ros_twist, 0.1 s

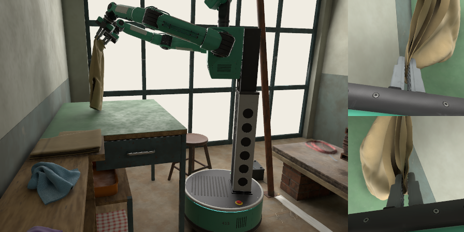R 880 -90 1267, 43 62 -65, 79 8 60, 8. L 861 47 1306, 60 -2 -80, -80 -6 -60, 6. Base. Camera 203 1714 1225, 9 -97 -25, -100 -10 1

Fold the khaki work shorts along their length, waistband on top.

right_twist: {linear: {x: -0.097, y: -0.001, z: -0.083}, angular: {x: -0.03, y: 0.11, z: 0.02}}
right_gripper: {position: 0.006}
left_twist: {linear: {x: -0.097, y: 0.000, z: -0.087}, angular: {x: -0.01, y: 0.10, z: -0.01}}
left_gripper: {position: 0.004}
cmd_vel: {linear: {x: 0.000, y: 0.000}, angular: {z: 0.00}}
